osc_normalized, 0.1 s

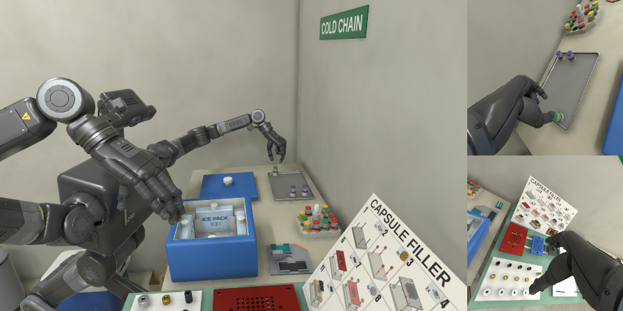R 377 -300 360, 0 0 -100, 100 0 0, 96, tips 15 -12 123, 21 106 124, 4 106 125, -13 107 122, -28 104 102. L 487 582 101, 0 0 -100, -94 35 0, 18, tips 15 -24 124, 15 -70 125, 6 -44 74, -10 -40 66, -22 -39 60. Base. Camera 661 -688 628, -27 89 -36, 96 27 -6

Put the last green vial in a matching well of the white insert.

[0.000, 0.000, 0.000, 0.000, 0.000, 0.000, -1.00, 0.000, 0.000, 0.000, 0.000, 0.000, 0.000, 0.000, 0.000, 0.000, 0.000, 0.000, 0.000, 0.000, 0.000, 0.000, -0.007, 0.023, -0.047, 0.003, -0.003, -0.024, 0.62, 0.000, 0.000, 0.000, 0.000, 0.000, 0.000, 0.000, 0.000, 0.000, 0.000, 0.000, 0.000, 0.000, 0.000, 0.000, 0.000, 0.000, 0.000]
